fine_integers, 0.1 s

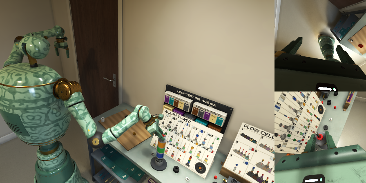R 208 -763 247, 18 -64 -75, -96 -28 1, 32. L 518 287 507, 0 0 -100, 0 -100 0, 110. Base. Camera -561 -900 943, 82 34 -46, 40 -91 4
20836,-76293,24670,20724,-15507,7823,3155,51782,28661,50695,-31400,-15,-48,11000,0,0,0

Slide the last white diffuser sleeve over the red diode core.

20800,-76119,24729,20728,-15517,7817,3155,51788,28650,50696,-31401,-14,-45,11000,-2,4,0
